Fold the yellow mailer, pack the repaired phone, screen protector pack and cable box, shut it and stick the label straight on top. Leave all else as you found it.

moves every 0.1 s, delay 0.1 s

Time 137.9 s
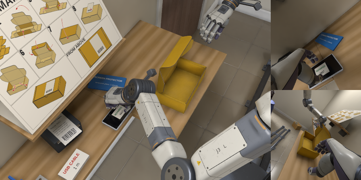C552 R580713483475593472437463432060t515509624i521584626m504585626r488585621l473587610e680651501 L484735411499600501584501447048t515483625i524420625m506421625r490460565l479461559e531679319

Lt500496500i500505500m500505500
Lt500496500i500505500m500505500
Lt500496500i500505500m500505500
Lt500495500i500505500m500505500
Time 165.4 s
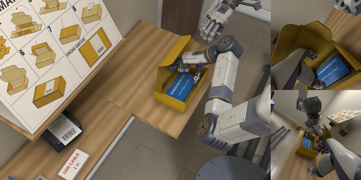C552 R580713483475593472437463432060t515509624i521584626m504585626r488585621l473587610e679651501 L547723443471594480584515448083t514503625i523405626m506404625r490458559l478459554e560694360

L500492460511510491500t501486501i500506501m500508500r500500501l501500501
L500496454512512489500t500498500i500502500m500501500r500500502l500500502
L497496451512512489500t500499500i500501500m500502500l500500501
L493497448512511490500t500506499i500498499m500497500r500500502e480484416
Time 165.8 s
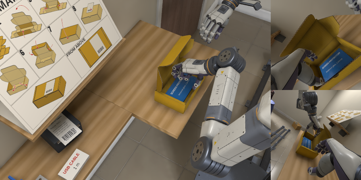C552 R579713483475593472437463432060t515509624i521584626m504585626r488585621l473587610e679651501 L548720429480598498578515439070t515494625i524409626m506409625r490460564l479461558e554695340

L487498446509509493500r500500501l500500501e479474418
L479501446506505497500t500503499e481467423
R500500500 L472503448504502500500e485463431
L468504449503500501500e488459437
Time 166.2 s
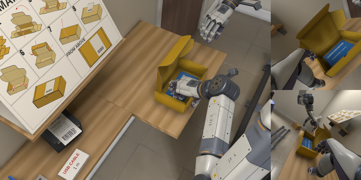C552 R579713483475593472437463432060t515509624i521584626m504585626r488585621l473587610e679651501 L542719409488599511573516433077t515499625i524408625m506407625r490460566l479461559e546686309

L466505450502500502500e489455443
L464505453501499501500e490453451
L459506458501498500500e490455462
L454507462500496499500e490459471
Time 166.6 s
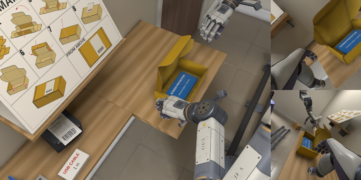C552 R580713483475593472437463432060t515509624i521584626m504585626r488585621l473587610e680651501 L529721390486598513572519434077t515499624i524407625m506407625r490460566l479461560e542669287

L451508466499495499500e490464479
L449507468498494498500
L449507469498494498500
L448508469498494497500
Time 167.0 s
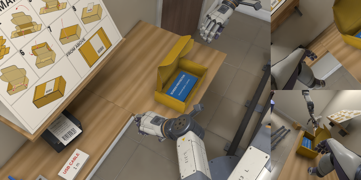C552 R580713483475593472437463432060t515509624i521584626m504585626r488585621l473587610e680651501 L510724377488599511577517438077t515499624i524407625m506407625r490460566l479461560e538655277

L448508469498494498500
L449508468498494498500
L450507469498495498500
L449507469498495498500
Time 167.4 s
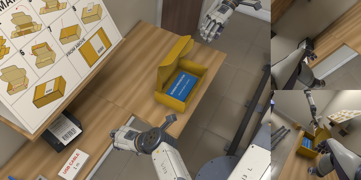C552 R580713483475593472437463432060t515509624i521584626m504585626r488585621l473587610e680651501 L490727364490599508582513444077t515499624i524407625m506407625r490460566l479461560e535647275

L448507469498494498500
L449508469498494498500
L448508475499495498500
L446509485499496498500
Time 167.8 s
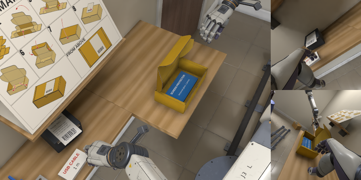C552 R580713483475593472437463432060t515509624i521584626m504585626r488585621l473587610e680651501 L470730353493600505586509450077t515499624i524407625m506407625r490460566l479461560e533644276

L444510501499497499500e478511528
L446511516e474517538
L458508521
L478504514
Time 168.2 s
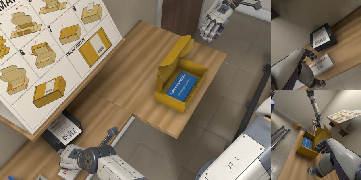C552 R580713483475593472437463432060t515509624i521584626m504585626r488585621l473587610e679651501 L449734354495600504588507453077t515499624i524407625m506407625r490460566l479461560e525647285

hold
L501500499
hold
hold
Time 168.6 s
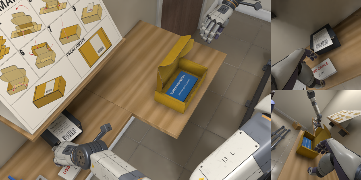C552 R580713483475593472437463432060t515509624i521584626m504585626r488585621l473587610e680651501 L446734356494600504588507453077t515499624i524407625m506407625r490460566l479461560e522650291

hold
R499501501
L500501500
hold
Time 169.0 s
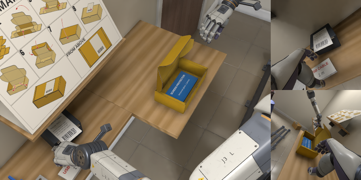C552 R579713483475593472437463432060t515509624i521584626m504585626r488585621l473587610e679652501 L446735356494600504588507453077t515499624i524407625m506407625r490460566l479461560e522650291

hold
hold
L498508497498500497500
L497516495497500494500
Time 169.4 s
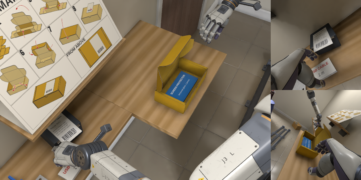C552 R579713483475593472437463432060t515509624i521584626m504585626r488585621l473587610e679652501 L446735356494600504588507453077t515499624i524407625m506407625r490460566l479461560e522650291

L497519496
L499517499
L500511499
hold
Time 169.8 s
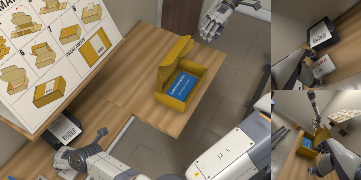C552 R579713483475593472437463432060t515509624i521584626m504585626r488585621l473587610e679652501 L445742354500600501588501453077t515499624i524407625m506407625r490460566l479461560e520652295

hold
Lt500494500i500505500m500505500
hold
Li500505500m500505500
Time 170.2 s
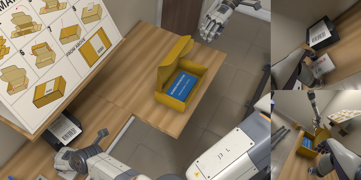C552 R579713483475593472437463432060t515509624i521584626m504585626r488585621l473587610e679652501 L446742354499600501588501453072t515497624i523410625m506409625r490460566l479461560e521653295

Lt500495500i500505500m500505500
L500500500t500495500i500505500m500505500
Lt500495500i500505500m500505500
Lt500495500i500505500m500505500
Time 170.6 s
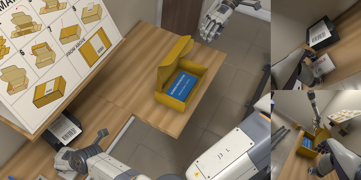C552 R579713483475593472437463432060t515509624i521584626m504585626r488585621l473587610e679652501 L446742354499600501588501453060t515491624i523416625m506416625r490460566l479461560e521653295

Lt500496500i500505500m500505500
Lt500496500i500505500m500505500
Lt500501500i501500500m500505500
Lt500496500i500501500m500501500
Lt500488499i500504500m500504499r500500498l500500498
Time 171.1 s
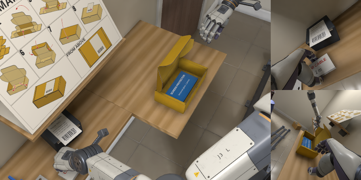C552 R579713483475593472437463432060t515509624i521584626m504585626r488585621l473587610e679652501 L445742354499600501588501453053t515489624i524420625m506421626r490460566l479461560e521653295

Lt501481498i499508499m500506498r500500497l501500497
Li499508499m500508498
Lt501482498i499510499m500510498r500500497l501499497
Lt501482497r500500497
Ll500500498
